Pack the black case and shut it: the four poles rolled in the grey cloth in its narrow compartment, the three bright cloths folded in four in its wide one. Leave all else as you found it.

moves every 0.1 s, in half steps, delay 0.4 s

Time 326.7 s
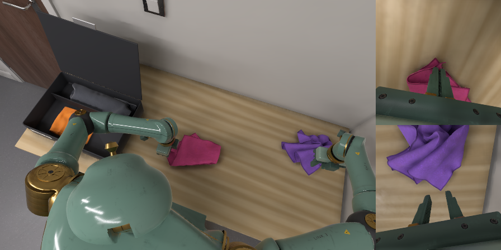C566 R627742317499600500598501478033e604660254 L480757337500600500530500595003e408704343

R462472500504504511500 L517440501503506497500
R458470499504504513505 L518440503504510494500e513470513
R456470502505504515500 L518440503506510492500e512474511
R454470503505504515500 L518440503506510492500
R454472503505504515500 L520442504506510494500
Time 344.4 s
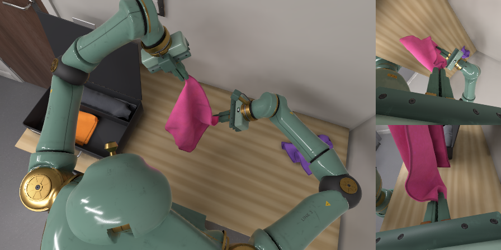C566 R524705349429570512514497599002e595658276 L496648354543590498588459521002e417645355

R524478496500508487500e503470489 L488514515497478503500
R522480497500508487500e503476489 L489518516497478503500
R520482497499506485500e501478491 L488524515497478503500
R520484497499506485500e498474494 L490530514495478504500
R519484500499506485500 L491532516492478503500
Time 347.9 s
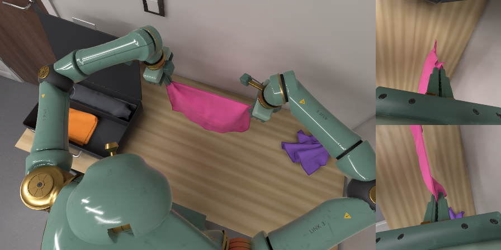C566 R551685347490597523538483591002e591628270 L482684374523597511533482593002e404656356

R501506497497500491500 L497506499
R501510497496500487500 L497508499501500502500
R499512498495500485500 L497510499501500504500
R499512498492502484500 L499512498501498504500
R501510496492502484500 L499512496501498504500
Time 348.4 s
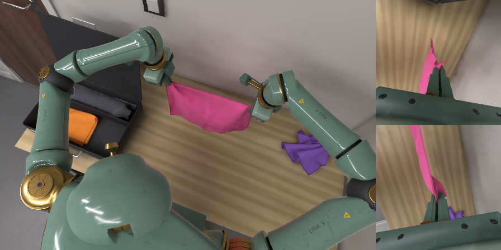C566 R551685347492597522538483591002e590628271 L483684374522597511533482593002e404656356

R501510496494500483500 L499512496
R501512497494500483500 L499510496499500503500
R501512497494502483500 L499510496499500504500
R501512496495502485500 L499512498
R500512494493500485500 L498514494501500502500
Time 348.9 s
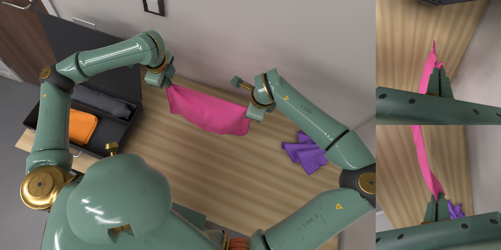C566 R552688347506599516536483592002e586625275 L482688374519597512533482593002e404657356

R497514491494500487500 L497516491501500502500
R494518487496500489500 L494518487
R494526481 L492524482501500502500
R490530478499500496500 L490528476
R489530474 L491530473
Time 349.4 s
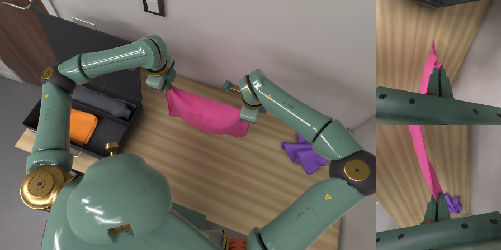C566 R552692346521597510534483593002e580622281 L482691373516598512534483593002e405659356

R489530472499500498500 L489530474
R489532472499500498500 L489532474501500502500
R489532474499500496500 L489532472
R491532473 L489530472
R489530472497500499500 L489528472
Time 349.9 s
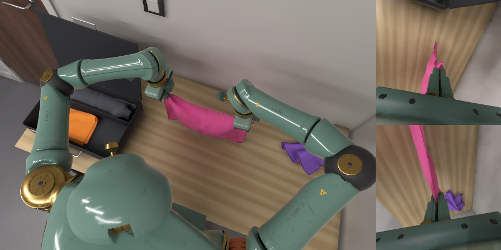C566 R550700340527596508533483593002e579624282 L480699367515598512534483592002e401663356

R488528470 L490528470
R487526468 L487528468e492522494
R487526468 L487526468499500503500
R487526466498500501500 L487526468
R487524466 L487526466498500501500
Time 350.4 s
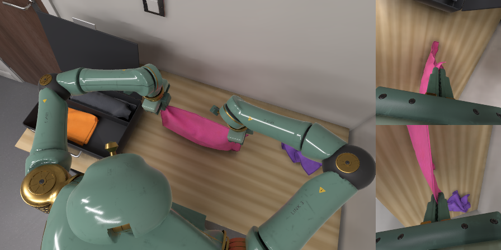C566 R547708333529595507532484593002e580626284 L477707360514598513535483592002e398667355

R487524466498502501500 L487524466
R487524466 L487524466496498501500
R485526467498500501500 L487524466
R485526467e497510509 L487524466498500501500
R487524466e496506508 L487524466
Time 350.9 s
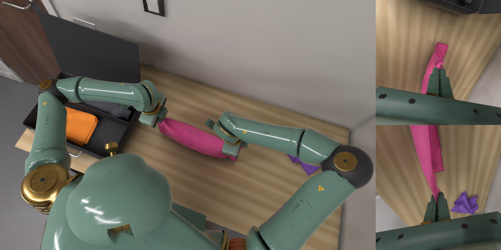C566 R544716325529595506532485593002e581629284 L474715352513598512535484592002e396672353

R487522468498500501500 L487524468
R488522470 L488522470498500501500
R490516478 L490516478
R493510485 L495510485
R497504492 L497504492
